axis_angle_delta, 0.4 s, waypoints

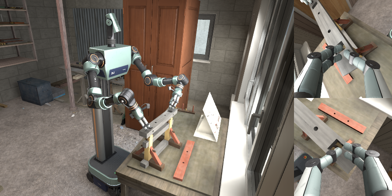R 646 -332 308, 37 38 -85, 71 -70 0, 4, tips 0 -11 145, 12 9 146, -12 10 146. L 632 -5 307, 0 -72 -69, -71 49 -51, 2, tips 0 10 145, 12 -9 146, -12 -9 146. Base. Camera 1177 -1144 915, -51 76 -40, 83 56 3

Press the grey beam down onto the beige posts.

right position: -0.2 -0.1 -1.2; rotation: -0.53 0.12 0.84 1.0; thumb: 0.0 -0.1 0.1; index: 0.0 0.0 0.0; middle: 0.0 0.0 0.0
left position: -0.1 0.2 -1.4; rotation: 0.72 0.10 0.69 0.2; gripper: 0.3; thumb: 0.0 0.1 0.0; index: 0.0 -0.1 0.0; middle: 0.0 -0.1 0.0
base: 0.0 0.0 0.0
